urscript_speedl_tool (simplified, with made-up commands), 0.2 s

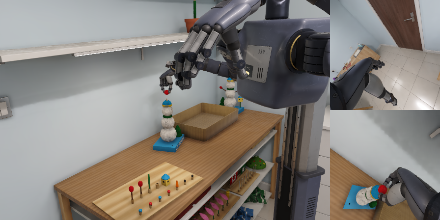R -10 375 1540, 0 100 -1, -79 0 61, 13, tips 16 26 124, 15 65 125, 7 43 71, -10 40 63, -22 40 57. L 79 91 463, 0 100 0, 95 0 32, 96, tips 15 12 123, 21 -106 124, 4 -106 125, -13 -107 122, -28 -104 102. Camera 1489, -1 30 95, 100 5 0

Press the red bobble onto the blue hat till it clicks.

right: speedl(in_tool([-0.100, 0.067, 0.062, 0.01, -0.02, -0.23]), a=5)
right: rq_move(255)
right: set_thumb([-0.002, 0.022, -0.002])
right: set_index([0.005, -0.021, -0.001])
right: set_middle([0.000, 0.000, -0.009])
right: set_ring([0.001, 0.005, -0.008])
right: set_little([0.004, 0.000, -0.010])
left: speedl(in_tool([0.000, 0.000, 0.000, 0.00, 0.00, 0.00]), a=5)
left: rq_move(0)
left: set_thumb([0.000, 0.000, 0.000])
left: set_index([0.000, 0.000, 0.000])
left: set_middle([0.000, 0.000, 0.000])
left: set_ring([0.000, 0.000, 0.000])
left: set_little([0.000, 0.000, 0.000])
